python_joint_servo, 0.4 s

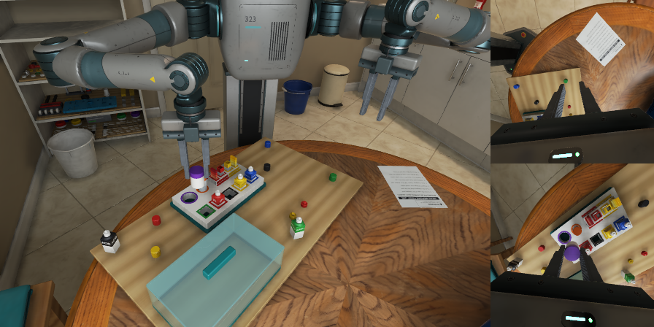R joints 82 51 -81 116 87 -95 69, 540 -263 900, 0 0 -100, 7 100 0, 37. L joints 92 48 -75 125 101 -103 28, 480 225 1011, 0 0 -100, 77 64 0, 36. Torso joints 655. Camera 1129 -252 1382, -78 15 -61, 17 99 3
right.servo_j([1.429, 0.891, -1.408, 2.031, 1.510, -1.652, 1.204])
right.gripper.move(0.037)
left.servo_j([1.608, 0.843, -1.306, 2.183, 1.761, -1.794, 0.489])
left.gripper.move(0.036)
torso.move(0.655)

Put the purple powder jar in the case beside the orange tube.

right.servo_j([1.355, 0.959, -1.457, 2.049, 1.430, -1.574, 1.176])
right.gripper.move(0.027)
left.servo_j([1.607, 0.842, -1.307, 2.183, 1.758, -1.794, 0.489])
